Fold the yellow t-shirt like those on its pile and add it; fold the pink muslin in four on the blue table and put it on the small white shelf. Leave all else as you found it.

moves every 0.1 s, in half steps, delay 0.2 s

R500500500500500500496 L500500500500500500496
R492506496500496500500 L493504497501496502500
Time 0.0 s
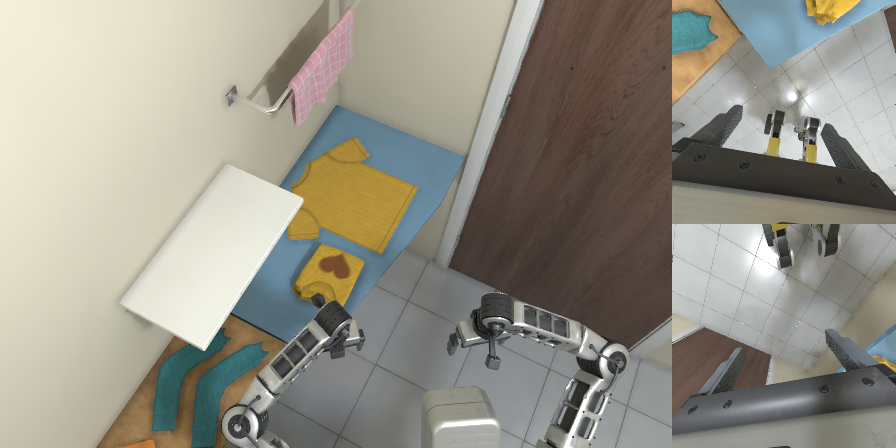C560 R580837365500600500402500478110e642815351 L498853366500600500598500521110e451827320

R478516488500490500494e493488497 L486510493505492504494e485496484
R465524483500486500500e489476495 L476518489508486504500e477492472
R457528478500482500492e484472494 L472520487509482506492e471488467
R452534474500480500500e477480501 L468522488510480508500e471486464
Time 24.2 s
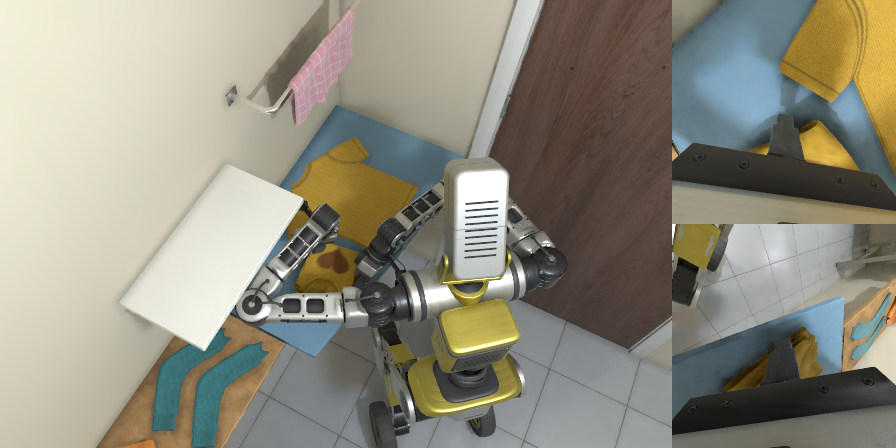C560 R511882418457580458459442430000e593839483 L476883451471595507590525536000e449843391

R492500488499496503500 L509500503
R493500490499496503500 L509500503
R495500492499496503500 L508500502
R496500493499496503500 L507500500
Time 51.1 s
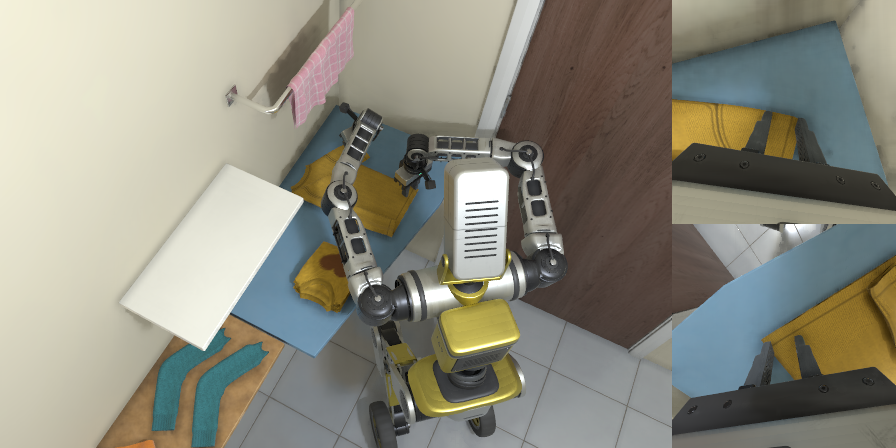C560 R555887505500600500425500434031e626827491 L511886553477590537585500552033e501835464

R500506500 L499506498
L500506500
R500504500
hold
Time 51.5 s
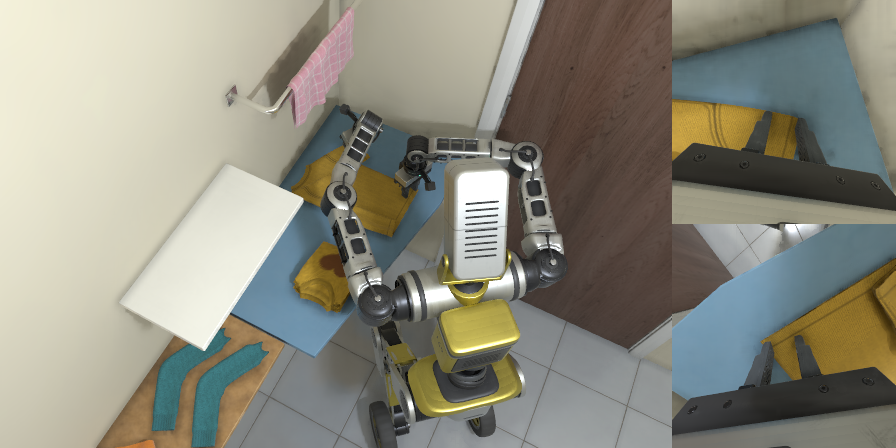C560 R555888505500600500425500434031e626828492 L511887553477590538585500552033e501835464

hold
R496504498500500500493 L496506498500500500494
R494504494500500500490 L492506496500500500490
R494504494 L489506495
R494504494499500498495 L492506496497500499494
R494504494 L492506496
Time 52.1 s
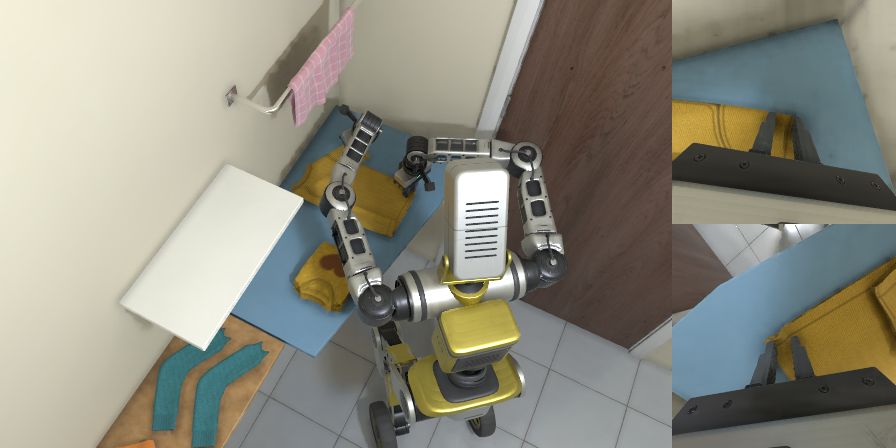C560 R555888505500600500425500434021e626828492 L510887553477590538585500552024e499835463

R495504496500500500496 L492506496498500501496
R495504496 L492506496
R495504496500500500497 L492506496500500500495
R495504496 L492506496
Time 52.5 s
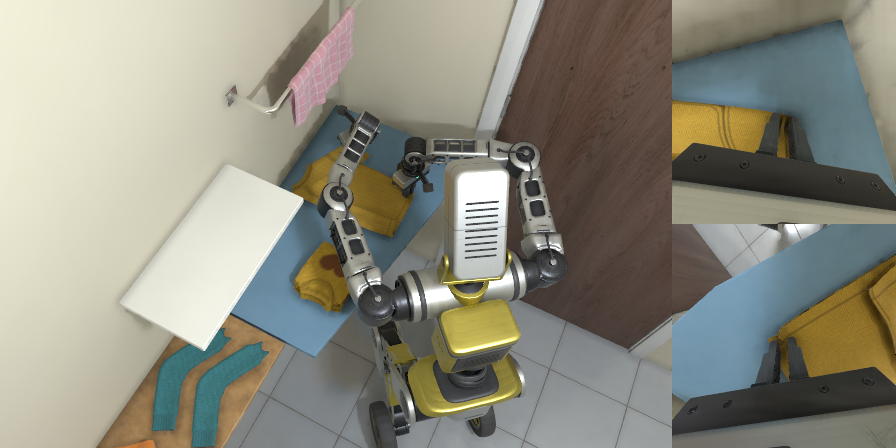C560 R554888504500600500425500434012e625828491 L509887552477590538585500552014e498835463

R495504496500500500497 L493506497497500499497
L496506498
R496504498498500501503 L496506498500498500504
hold
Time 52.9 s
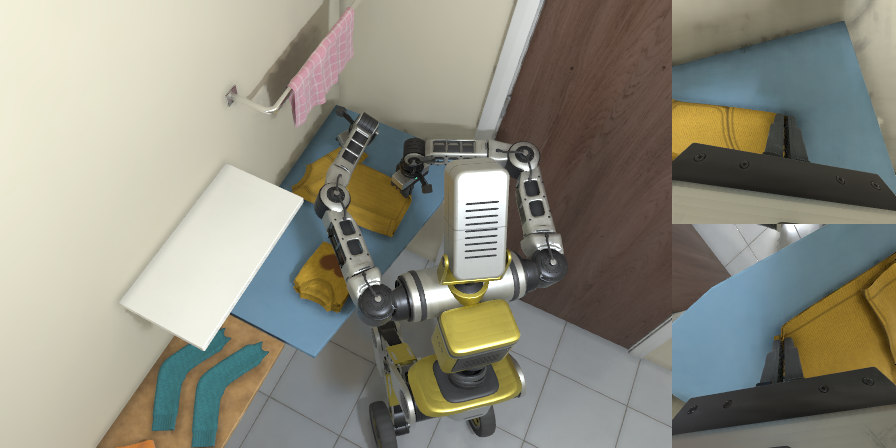C560 R553888503500600501425500434004e624828491 L508887551477590538586500552004e496835462

hold
L499506498497500499497
hold
hold
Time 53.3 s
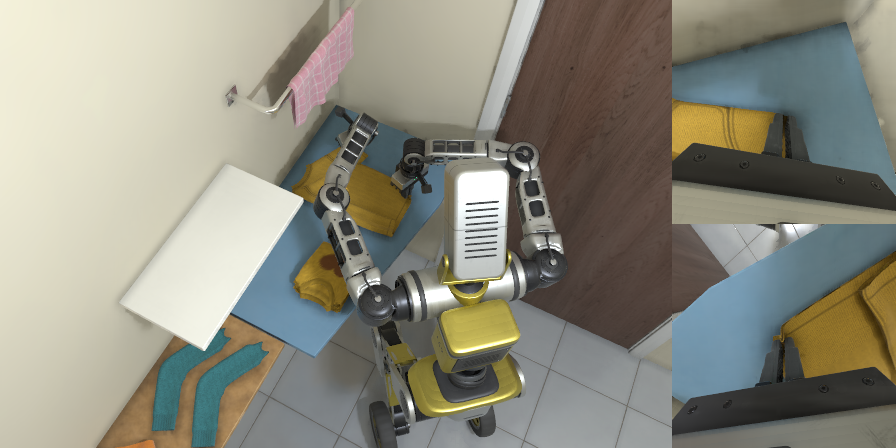C560 R553888503500600500425500434006e624828491 L507887551477589538585500552006e496835462

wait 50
R500502500 L499498498
R500498500 L498492497
L497486495
R499496498 L497484495502498499500
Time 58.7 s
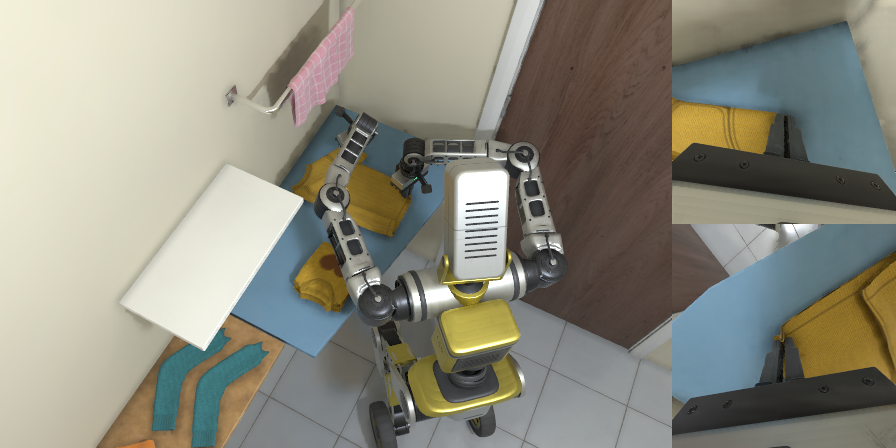C560 R553888503500600500425500434006e624828491 L507887551477590537585500552003e496835462

L497484495502496496500
R499496498502500499500 L497484492504496495500
R499496498503496498495 L495484489504496495500
R499496498505494497500 L495484489504494492500
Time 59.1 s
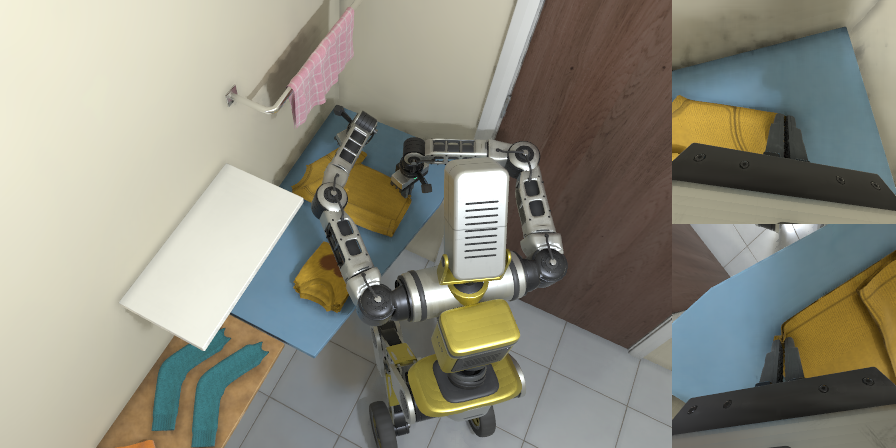C560 R553888503500600500425500434005e624828491 L507884550477590538585499553003e494833461

R499498498508492495500 L492482488504492492500
R499496498510492493500 L493482486504494492500
R499496498510492493500 L492482484504494492500
R499496498508492495500 L491482482504492492500e474486482
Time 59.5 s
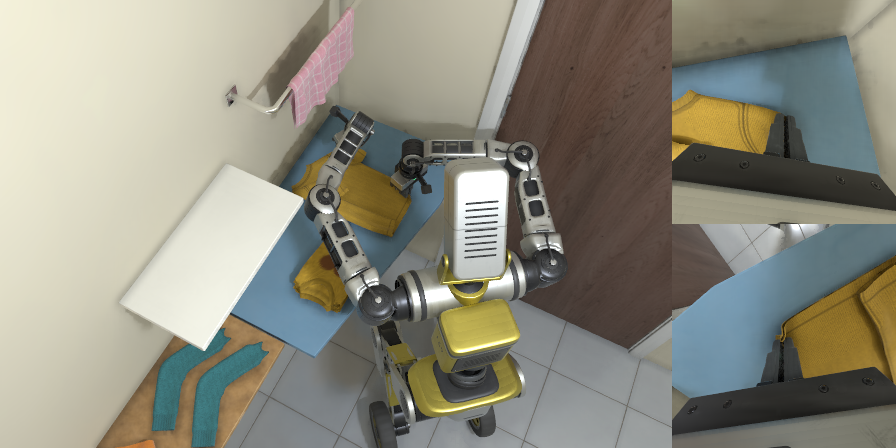C560 R552887502502600504427504431003e623826491 L505880547480590540582493557003e489831458

R498496497508490495500 L490482481504492492500e474480479
R498494497511492495500 L490484481504494492500e472490480
R499498498508494497500 L494492487501496494500e484494487
L497498495e495498496
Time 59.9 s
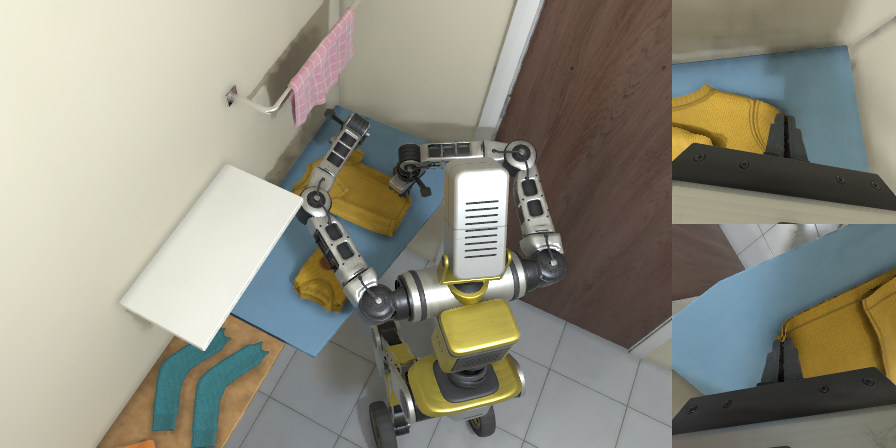C560 R552886502506599511432512427003e621824490 L503876543483589542578486561003e483828454

hold
R500500500
hold
hold
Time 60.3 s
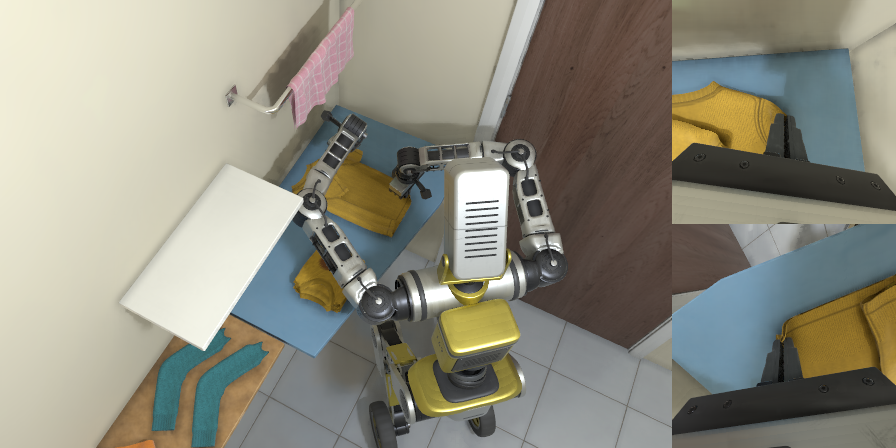C560 R552886502507599514435515426003e620823490 L502875542484589542577484562003e481827453

hold
R499498498505496497500 L495494489503496498500
R498496497510492493500 L489486479506492494500
R497494495512490492500 L484484472506492491500
R497496495512490492500 L486486471505492489500
R499496496510490493500 L485488469505492489500
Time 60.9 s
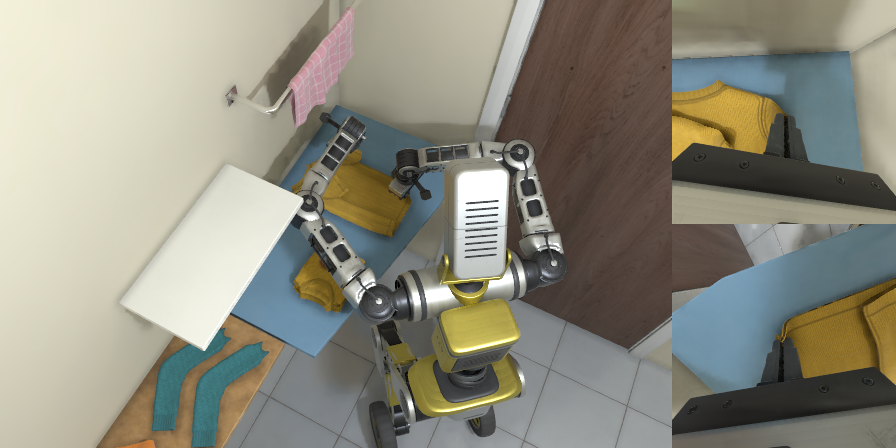C560 R552885501508598518437519425003e619822489 L501874539485589544575482564003e478826450

R499496496511490495500 L485490469505492489500
R497496495513488494500 L485492469506492491500
R497496495512488492500 L482494469506490491500
R497496495512490492500 L481496467508490490500
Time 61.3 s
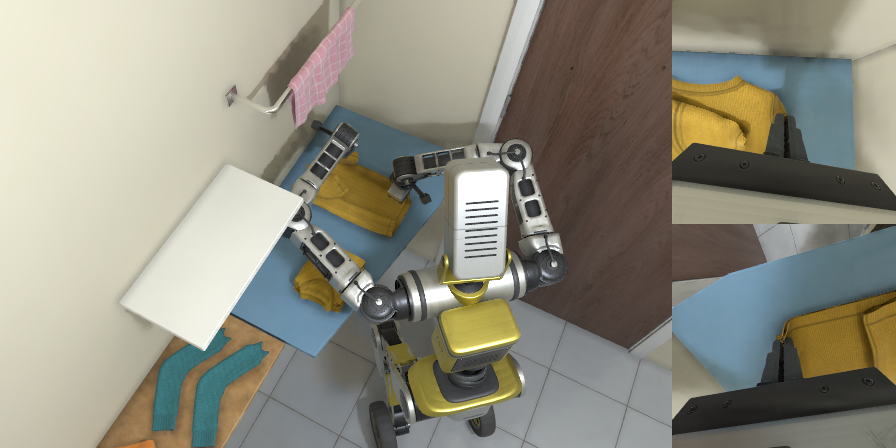C560 R551884500511596526444528422003e617820488 L498871533489588547569473567003e471826443

R497498495512490492500 L484498468508492487500
R497498495512490492500 L485498469508492487500
R498498497513490494500 L485500469510490489500
R498498497513488494500 L485504469510490489500
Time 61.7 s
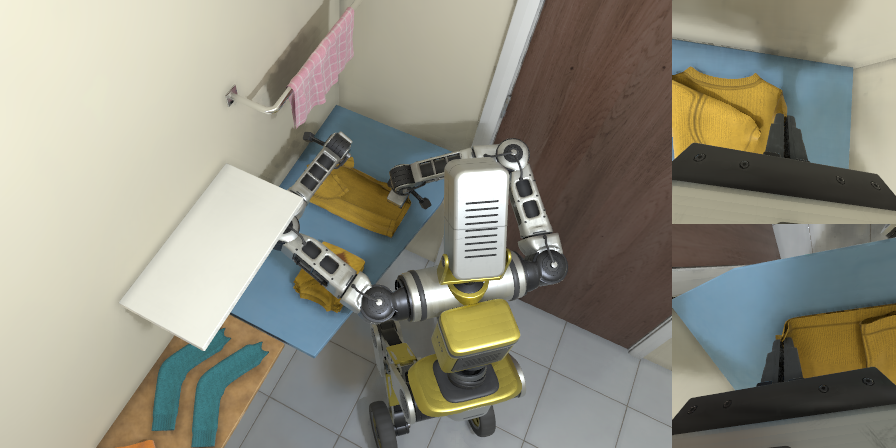C560 R551884499514592536452538421003e613818487 L494870526492586551562465570003e464827435

R498498494510488493500 L483506470510492489500
R498500494510490493500 L484508472508492490500
R498500497512490492500 L486510475508492490500
R498500497513490494500 L489512476508492487500
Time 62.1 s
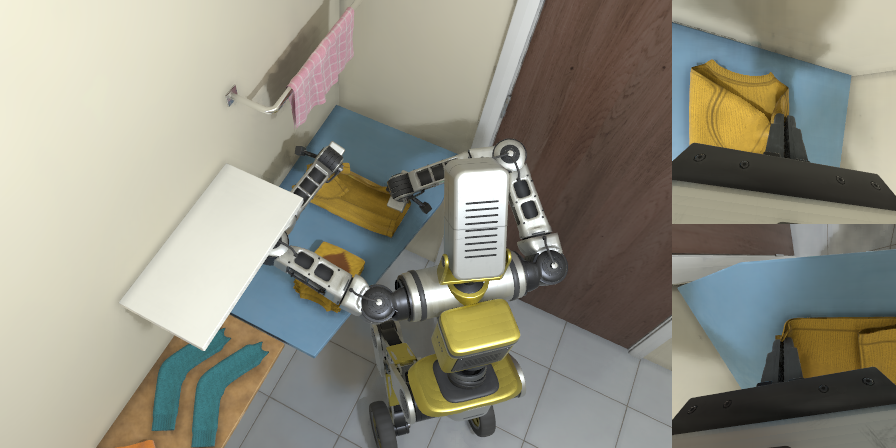C560 R550883498515588545460547421003e611816485 L491871520495582557554455571003e458830426

R498500497511490495500 L487512477508492487500
R498500497510492493500 L489512479508492490500
R499502498510492493500e485488488 L491512482509492492500
R499502498508492495500 L491514482508492490500
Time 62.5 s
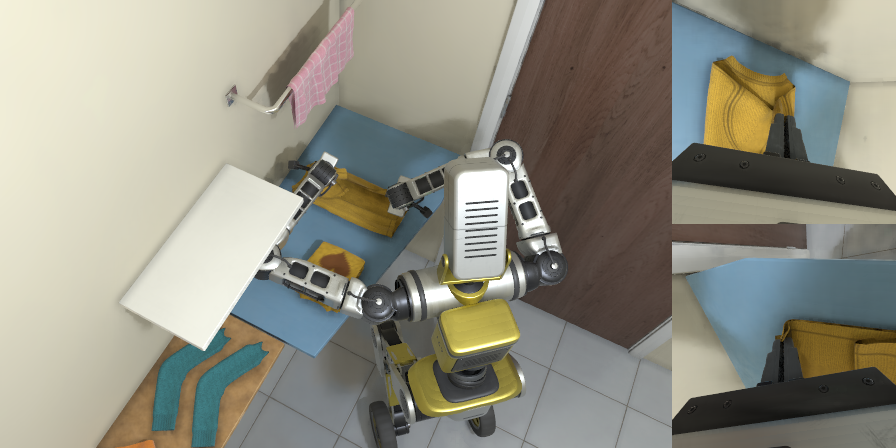C560 R550883498515583553468555423003e608815484 L488873514498579561546446571003e454833418

R499500498508490495500 L492514484508492490500
R499502498508492495500 L492514488506492491500
R501502497509492496500 L495516489507494493500
R499502498509492496500 L495514489507494493500
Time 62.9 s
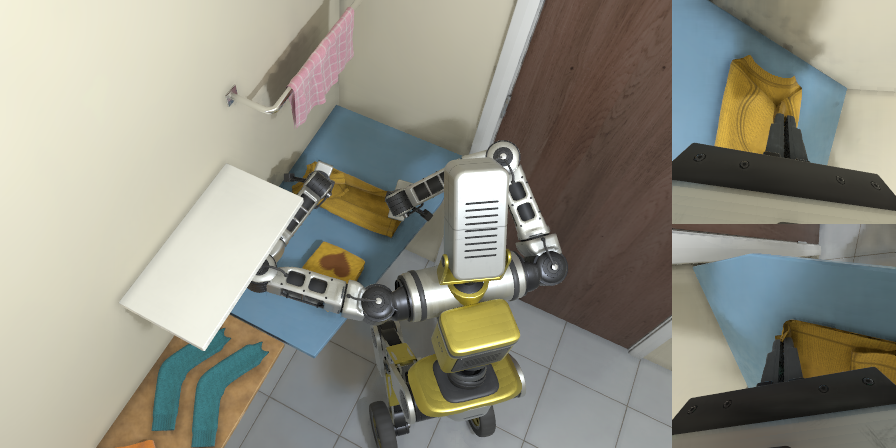C560 R549883497515579559476561425003e606813482 L486876511500575566538439569003e451836411

R499502498508494495500 L495512489506494491500
R499502498507494496500 L496512493504494492500
R499500498507494496500 L497514495506496494500
R500502500507494496500 L498512494506496494500
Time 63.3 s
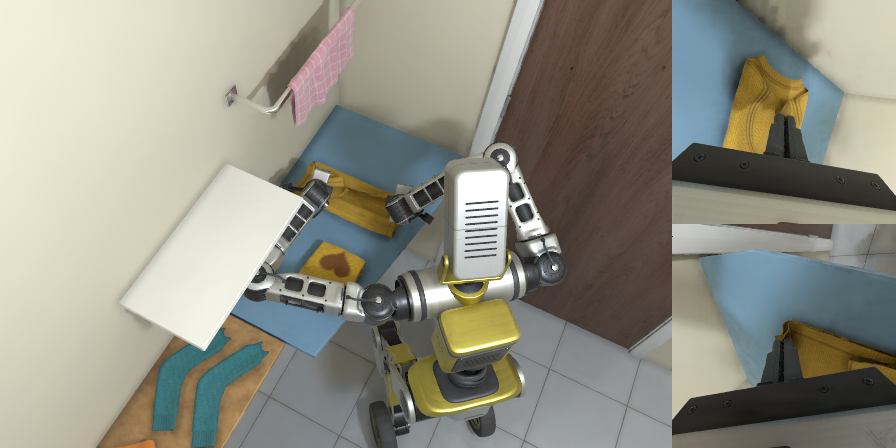C560 R549884497514574565482567428003e604812481 L485879508501572570531433568003e450839406

R500502500505494497500 L497510495506496494500
L499506498
hold
hold
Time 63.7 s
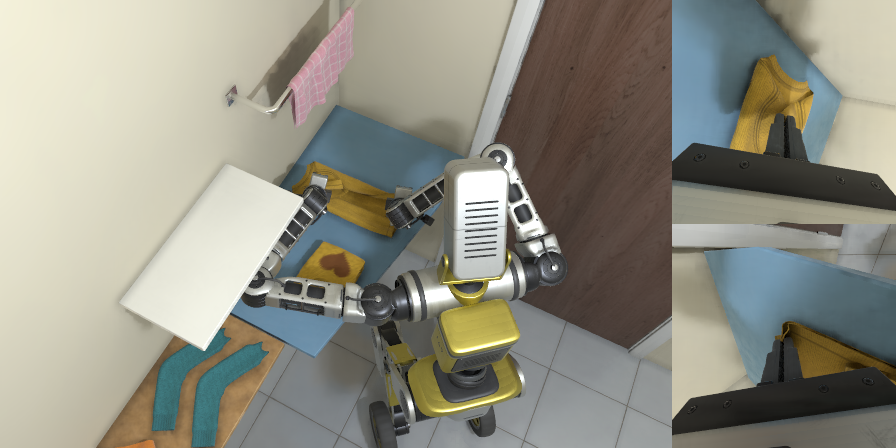C560 R549884497513571569486570430003e602812480 L485881507502569572526430567003e450840404

hold
R502494506502500499514 L502492506500500500514
R503486512502500499522 L503486512500500500521
R503486515 L506486513
R502490511500500500510 L505490511500498500510
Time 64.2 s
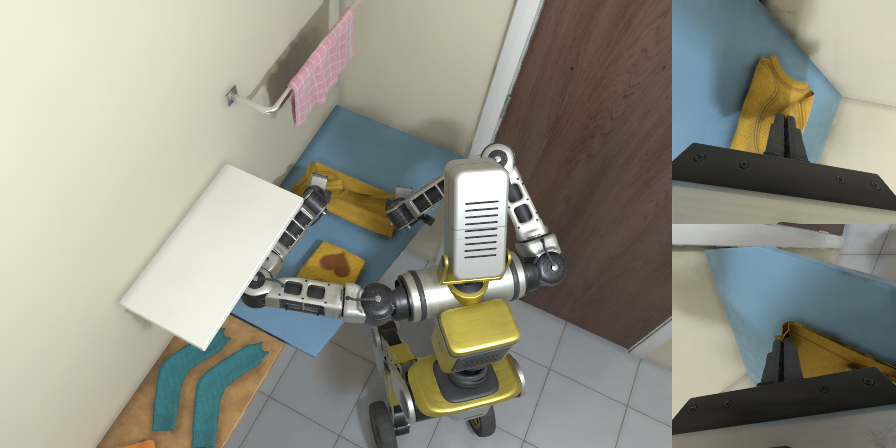C560 R549884497513571569487570430003e603811480 L485881507502569573525429566003e450840404

R501490509 L503492508
R501490509500500500510 L503492508500500500511
hold
hold
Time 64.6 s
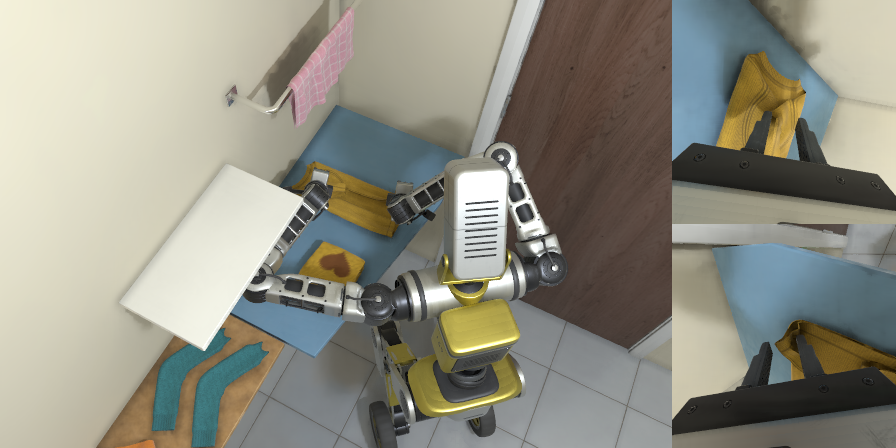C560 R550881499513571570487571431035e604810480 L486879510501569573525429566034e450840407

hold
hold
R503502501488504503500 L510502501489502505500
R503502501477506505500 L519504504476504511500e511472543
R504504502474508508500 L525502505473504513500e517470556
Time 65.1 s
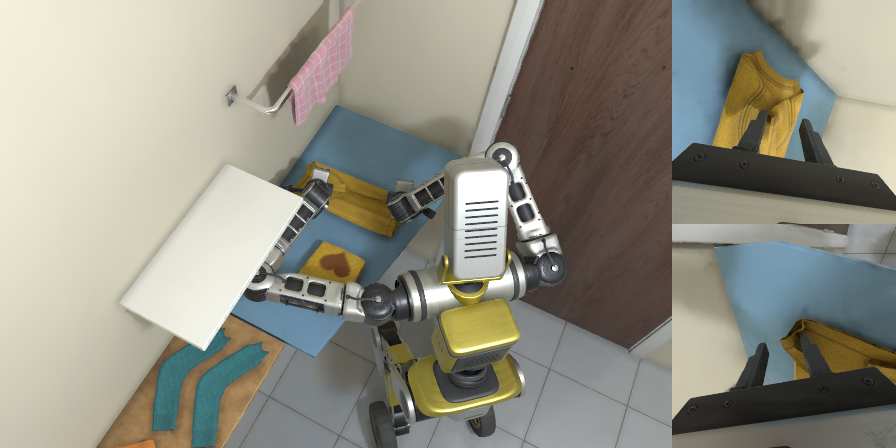C560 R550881500513571570487571431045e605810480 L486878511501569573525429566045e450839407

R504504499474508508500 L523502502473504513500
R504504499471508507500 L520506501470504513500
R503502501471508507500 L518504502471504514500
R502504499474508508500 L517502501473506513500
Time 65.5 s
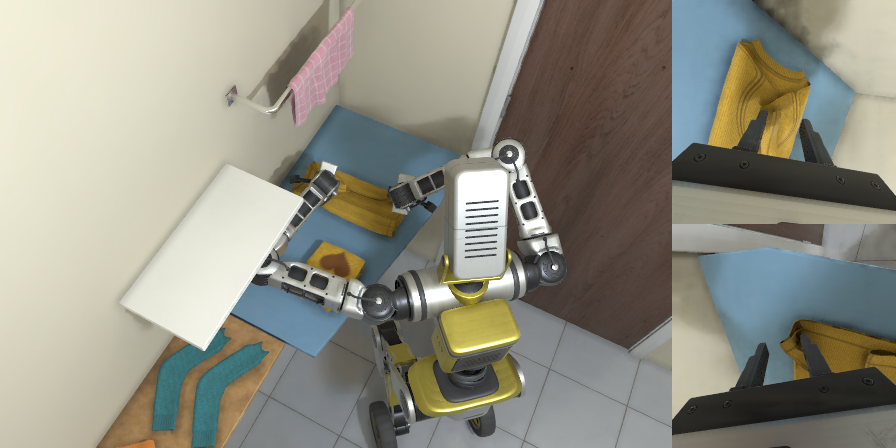C560 R551881500513581557481559421045e610812483 L490878511498579561531442576045e453834417

R501504497474508508500 L516502499476506511500
R499504496474508508500 L514504500479504511500
R499504496475508509500 L513508498479504511500
R499504496475508509500 L512510500479504511500
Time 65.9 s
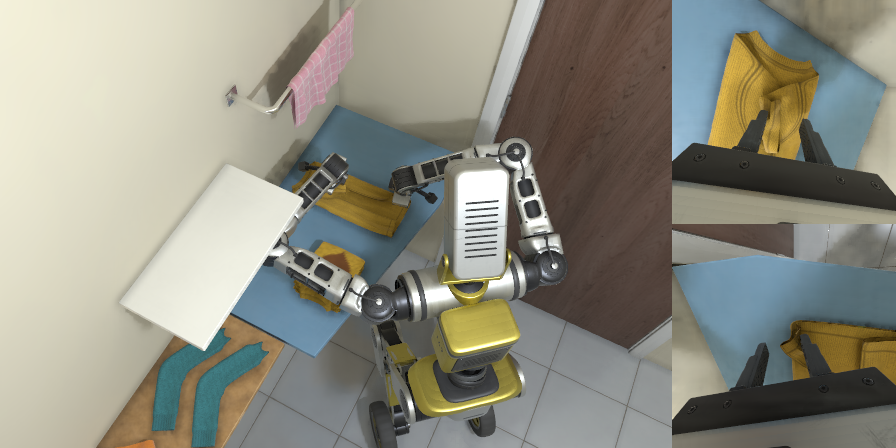C560 R551882500511592537473538412045e615815486 L494879511491590542540465585045e459830428

R501506497475508509500 L510508501480506513500
R499506496475508509500 L508508497480506513500
R498504494477506508500 L505506497479504511500
R497502492483504507500 L499506496484502508500
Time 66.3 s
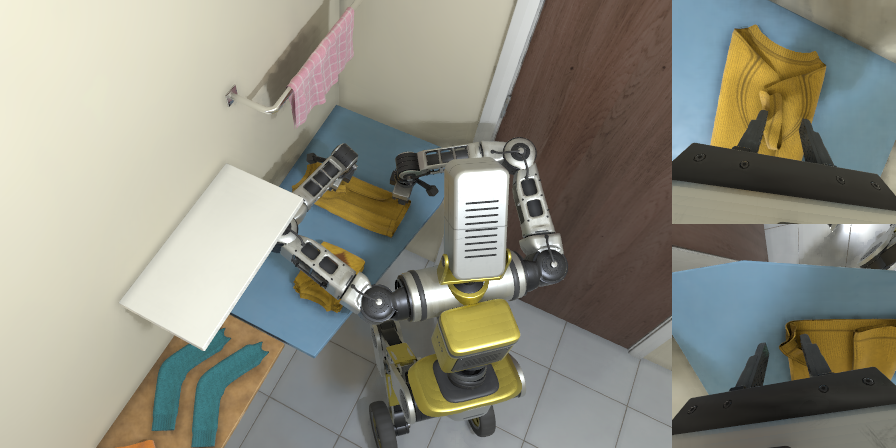C560 R551883499506598518465519408045e619820489 L497881511484595528545482587045e464828436

R497502492491504504500 L496506493492500505500
R493502490494502502500 L492504488495500503500
R490502485494502502500 L493504486495500503500
R491502482494502502500 L492502484495500503500
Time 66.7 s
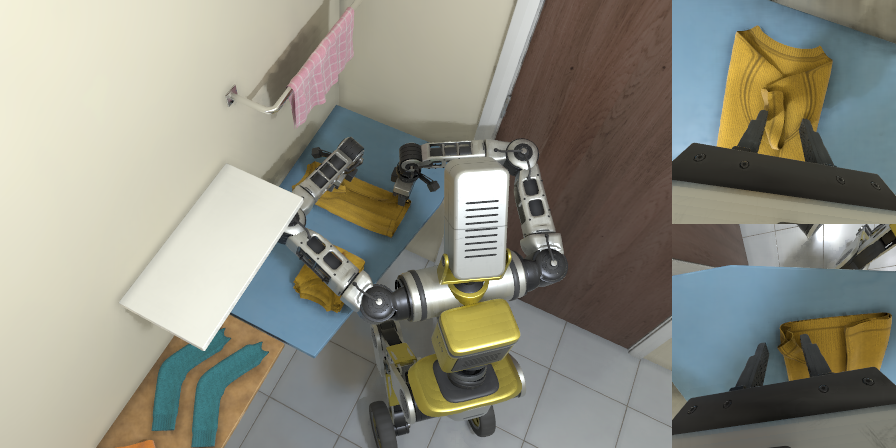C560 R551883498502600505462506408045e621823490 L497882510478596518548494588045e468827441

R492502481495502503500 L492502484494500502500
R492502484497500502500 L491502482
R494502487 L491502482498500501500
R494504487 L488500482
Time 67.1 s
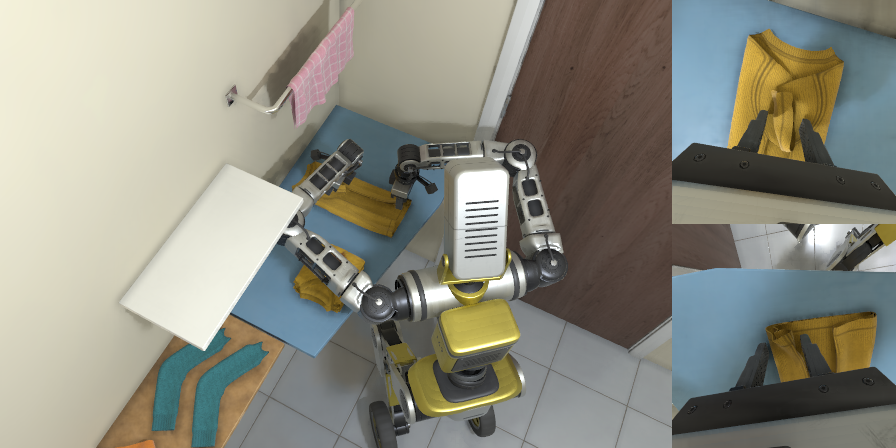C560 R549884495501600501460501408045e620824490 L495883507476596514548499588045e467827440

R494504487 L487500480
R494504487 L487500480
R493504486 L487500477
R493504486 L487500477
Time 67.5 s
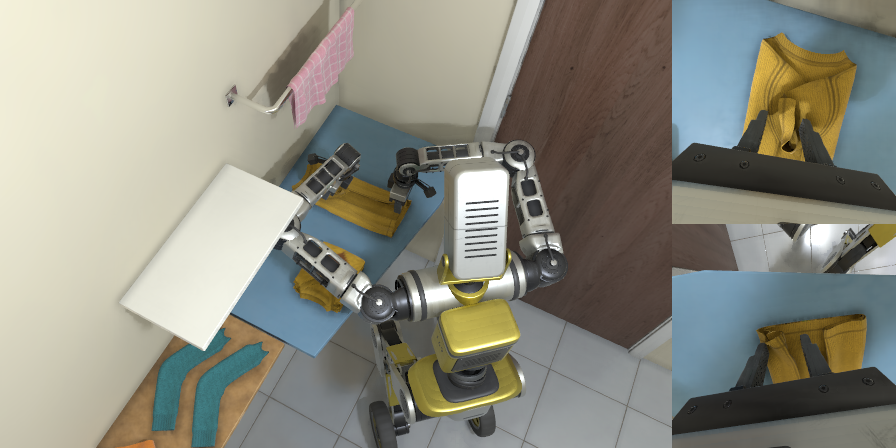C560 R547885491500600500460500408045e619824490 L493883503476596513548500588045e465827436

R494502487 L486502478
R492502488 L487502480
R491502487 L488502482
R492502484 L488500482e491498482
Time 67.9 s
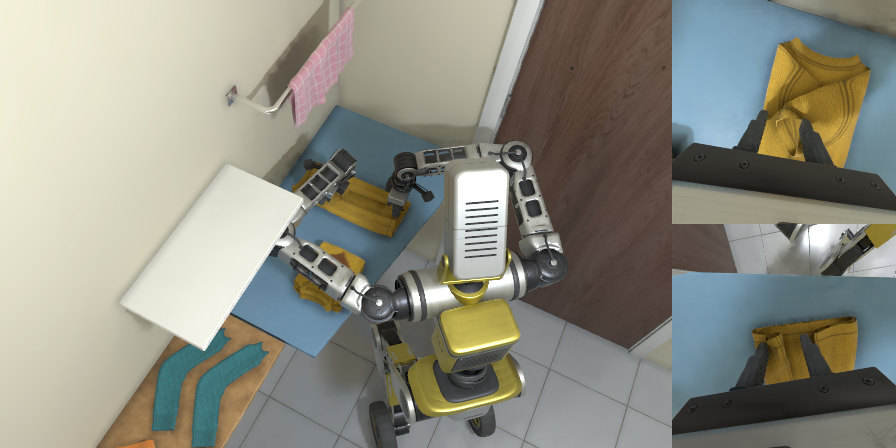C560 R546885488500600500460500408045e618824490 L490883498476596513548500588045e462828432

R492502484 L490502481e491498482
R492500484 L489502483e491498482
R492500484 L489500483
R492502484 L490500485
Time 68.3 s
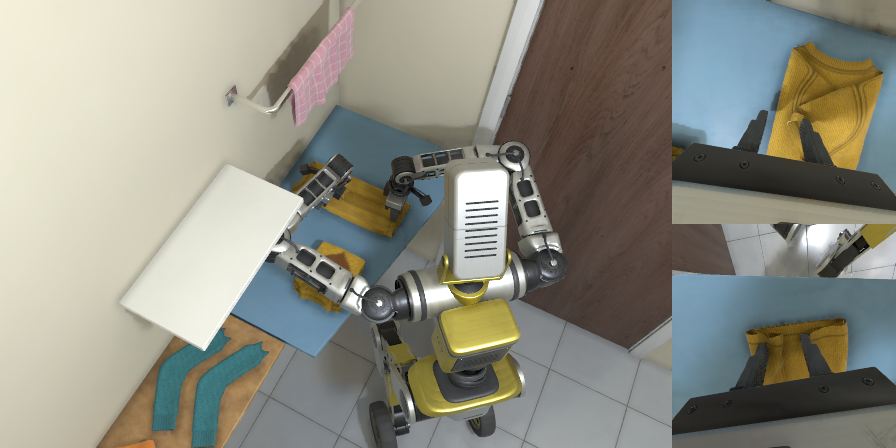C560 R544886485500600500460500408045e616824489 L487884494476596513548500588045e459828428

R491502487 L491502487
R492500488 L492502488
R493498490 L492500488
R496494491 L495496492
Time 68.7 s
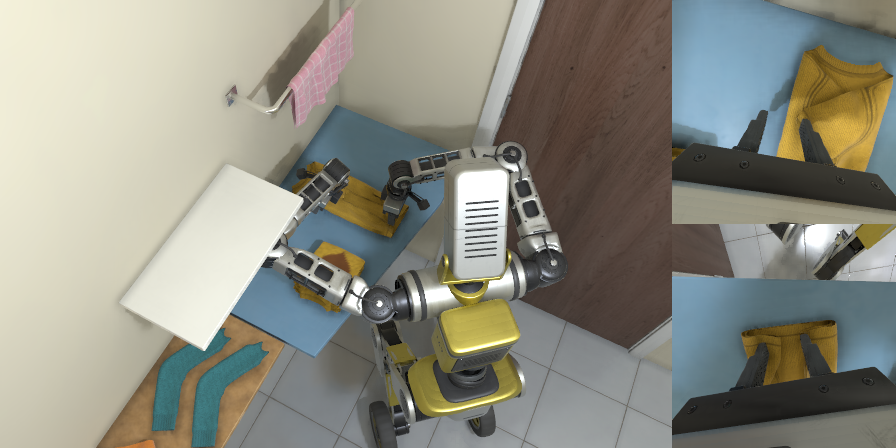C560 R542886482500600500460500408045e614824489 L485884491476596513548500588045e457828424

R496490491 L496492493
R497484492 L496486493
R497478492 L494484494
R498474494 L496482498
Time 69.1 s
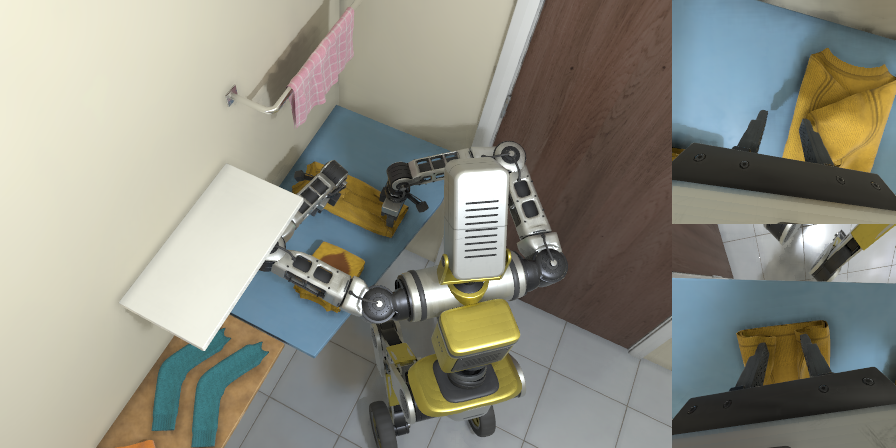C560 R541885480500600500460500408045e613823488 L484883489476596513548500588045e456828422

R499474496 L497482499
R501484497 L499488498
hold
hold
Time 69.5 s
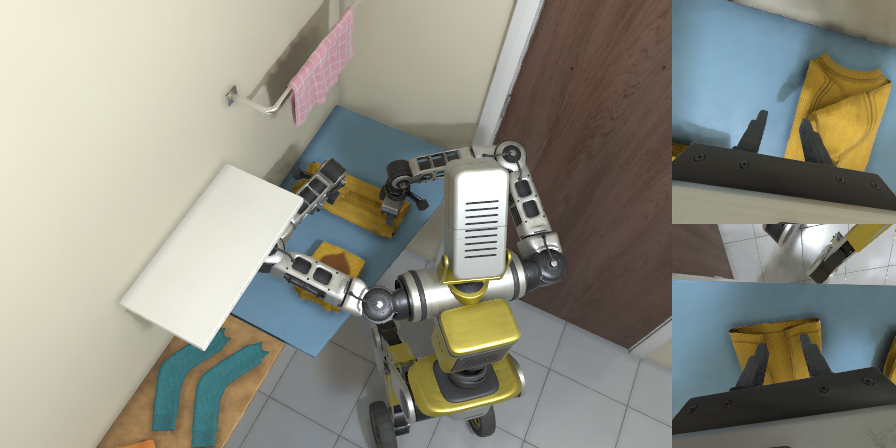C560 R541880479500600500460500408045e612821487 L483880488476596513548500588045e456827421

R500500500
hold
R498500504 L501500502501494497500
R496500508500502500506 L499498503503486493500
R496502508 L499498503502482492500
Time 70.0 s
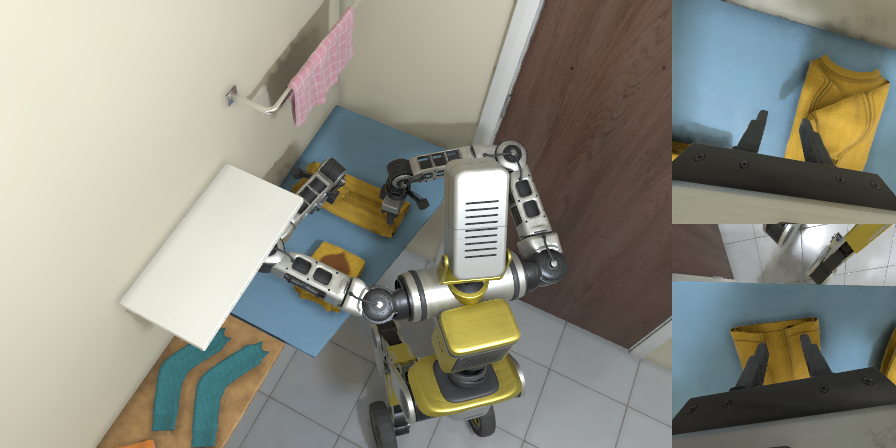C560 R541879478500600500460500408045e612821487 L483879488476596513548500588045e456827421

R494502509500502500505 L501500502503480491500
R493500512500504500500 L502500503503478491500
R493500512500504500505 L501498504502476489500
R495502511 L501498504504476488500
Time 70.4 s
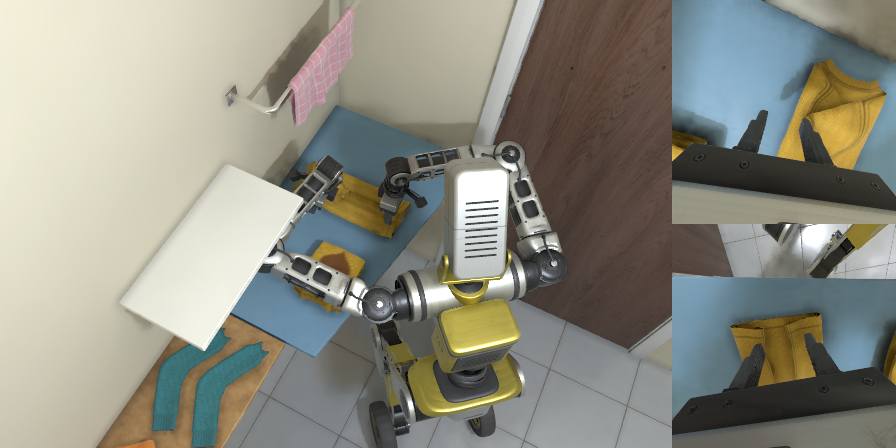C560 R540879480500600500459500409056e612821487 L483879488480597512535495594045e456827421

R495502511500502500505 L501498504504474488500
R492502510500504500500 L501498504503472486500
R492504510500504500506 L502496506505470485500
R494504509500504500500 L500496507505468485500
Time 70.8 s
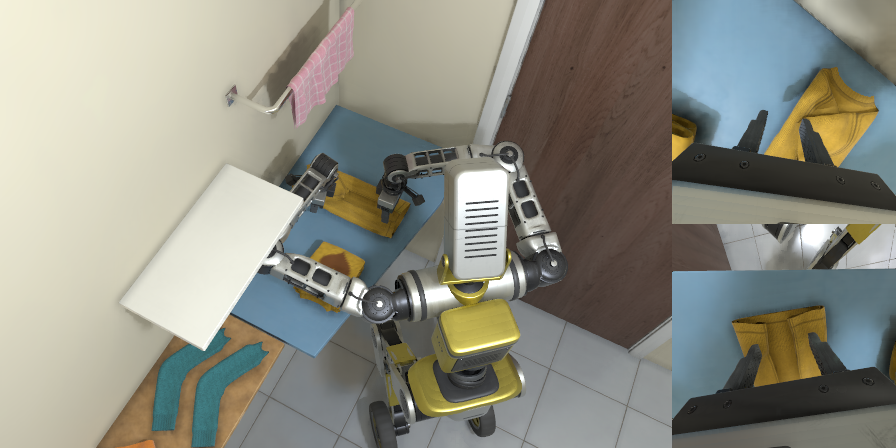C560 R539879483500600500457500410066e611822487 L483878489487598511516491598045e456828420

R496504508501504502508 L502496506505468485496
R497504507501504502500 L502498506505466485500
R498506504500504500500 L502498506505466485500e497500492
R499506503 L502498506506466484500
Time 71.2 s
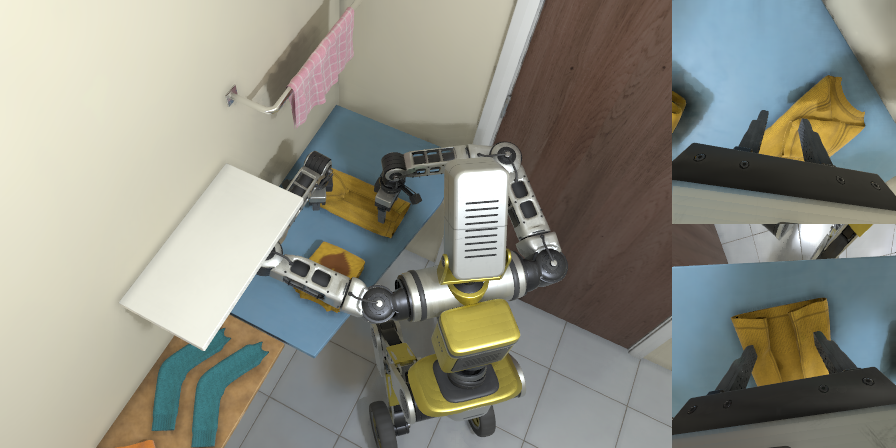C560 R537880484500600500454500411080e609822487 L484877491495599512491487599041e455829419

R500506500500502500500 L500496507506466484500
R500506500 L500496507503466483500
R500508500 L500496507503466483500
R501510502 L501496509505466485500
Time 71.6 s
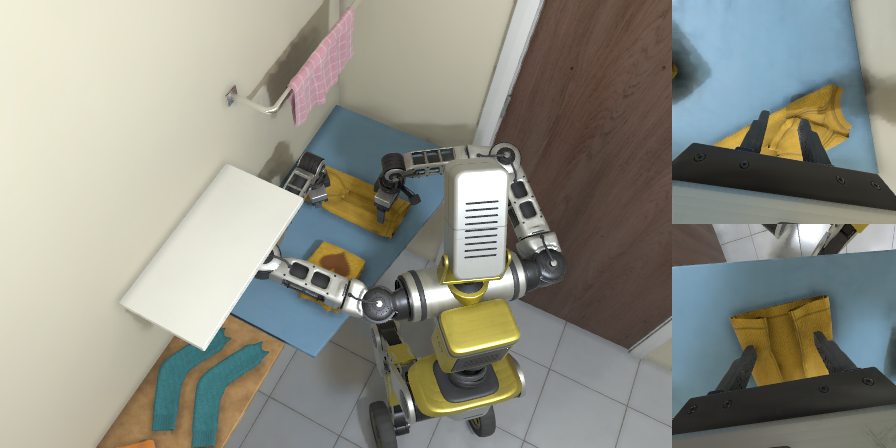C560 R537881485500600500452500412080e609823487 L484877492503599516465486593041e454830417

R500510500e499496498 L501496509505468485500
R500510500e499496498 L500496507505470485500
R499508498 L500496507505470485495
R500508500 L502496506506470487500
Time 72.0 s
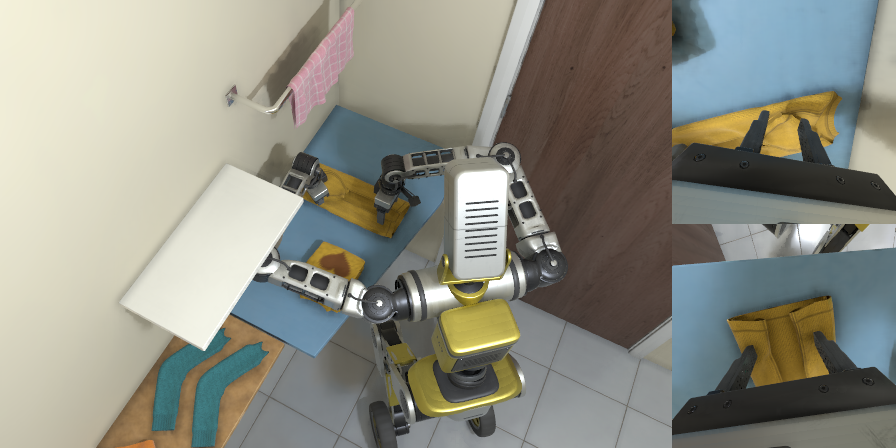C560 R537884485500600500452500412080e609823487 L484876494510597520442489581041e453831416

R501508502 L500496507504472488500
R500508500 L499498506504474488500
R500508500 L500498507504476488500e498496489
R500508500 L501498504503478491500
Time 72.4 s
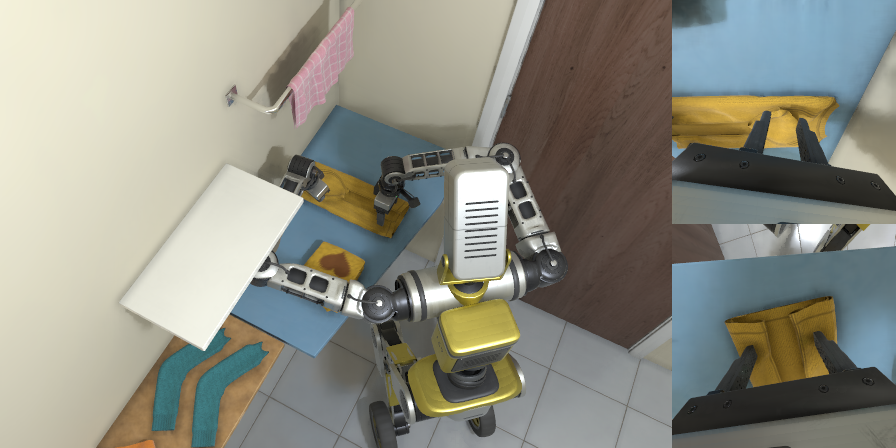C560 R537885485500600500452500412080e609824487 L484875495514596526427493568036e453832414

R500508500 L501496504503480491500
R500506500 L501498504502482492500
R500504500 L498498504502484492500
L499498503
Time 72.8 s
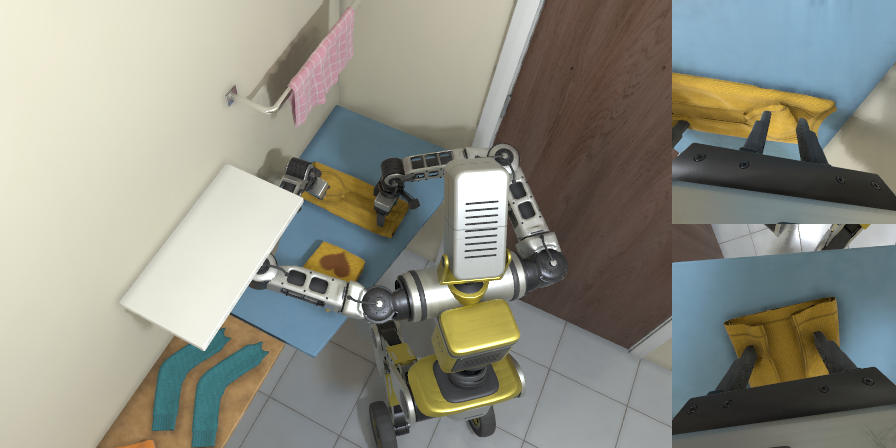C560 R537887485500600500452500412080e609825487 L484875496517594531416497554036e452832411

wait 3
R500502500
hold
R500504500
hold
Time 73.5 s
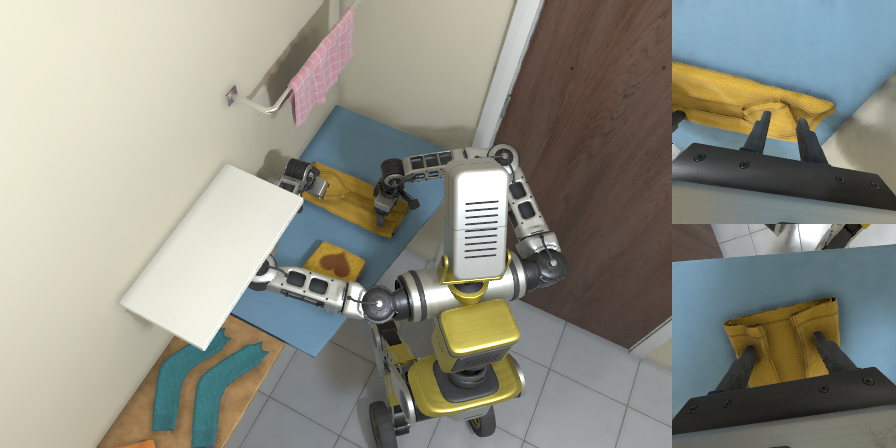C560 R537887485500600500452500412080e609825487 L484874497518593533412500548036e452832411

R503502498
R507502496
R508502495
R510502493
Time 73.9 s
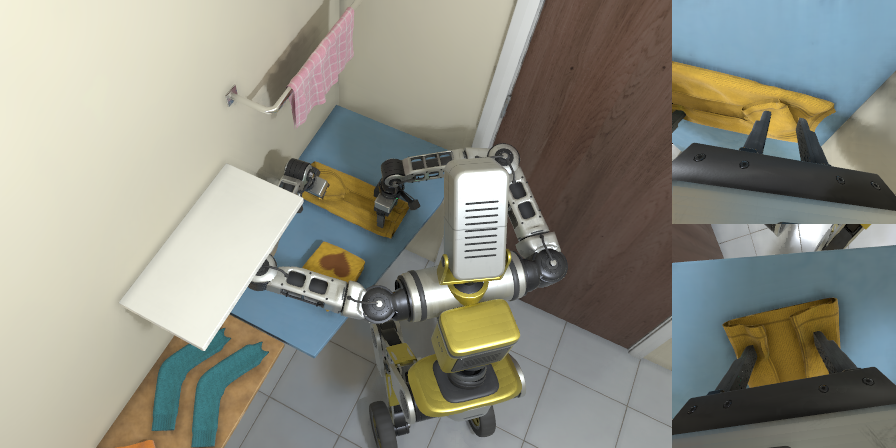C560 R537888485500600500452500412080e609825488 L484874497518593533412500548036e452832411

R513502494
R513502494
R513502494
R510502493
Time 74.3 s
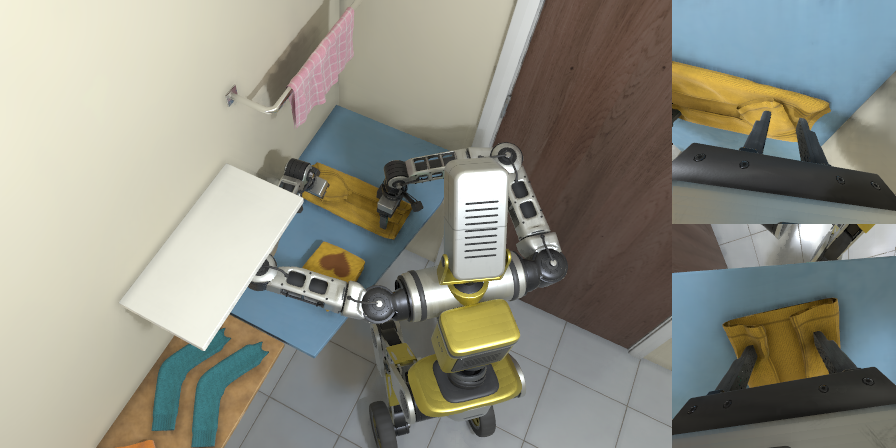C560 R540888483500600500452500412080e611825488 L484874497518593533412500548036e452832411

R507502496
hold
hold
hold
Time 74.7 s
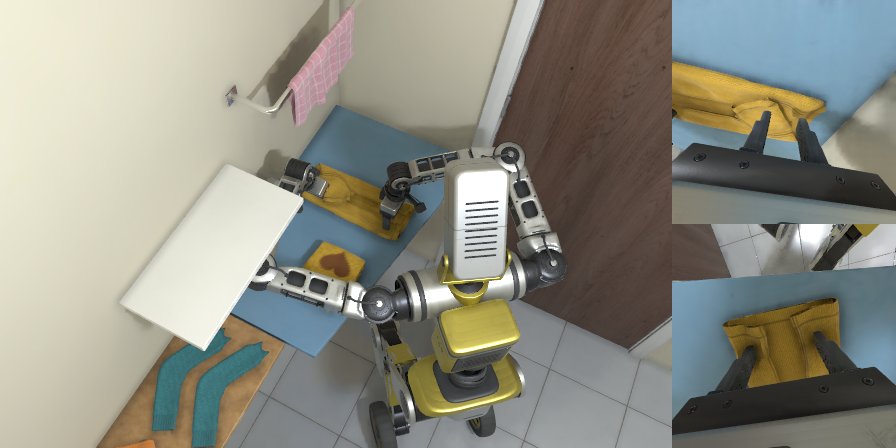C560 R541888482500600500452500412080e613824488 L484874497518593533412500548036e452832411

R505502497
R509502496
R513502494
R514502493
R515502490
R517502489
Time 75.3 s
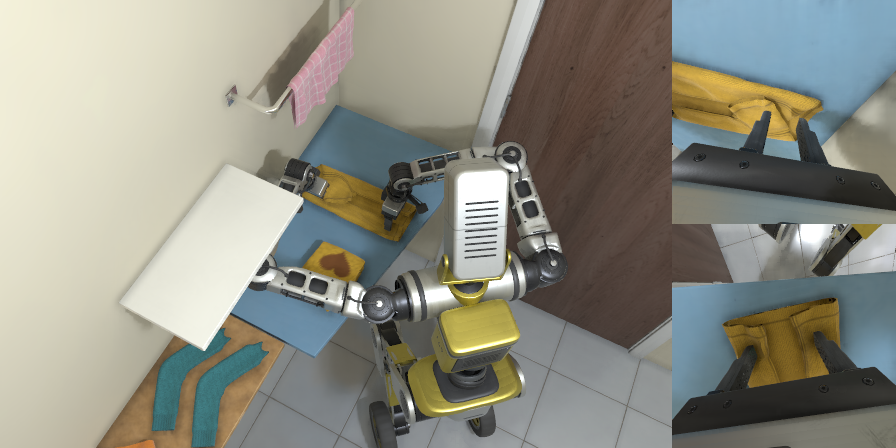C560 R543888482500600500452500412080e614824489 L484874497518593533412500548036e452832411

R516502492
R514502493
R514502493
R512502492
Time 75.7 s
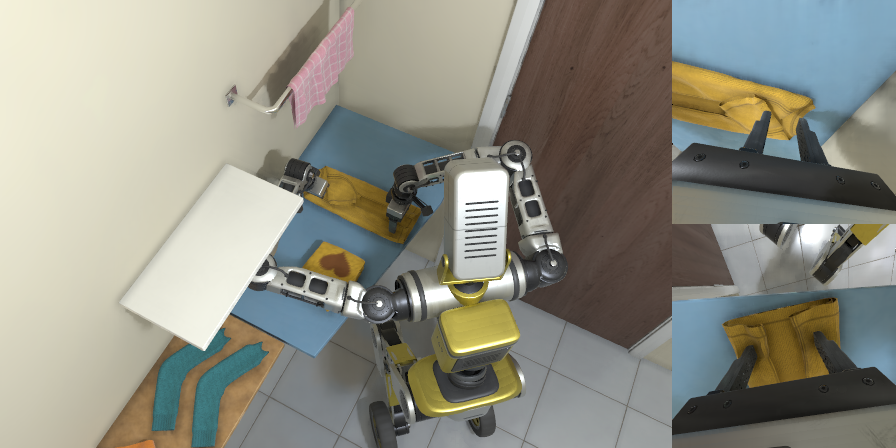C560 R546888480500600500452500412080e617824489 L484874497518593533412500548036e452832411

R507502496
R503502498
hold
hold
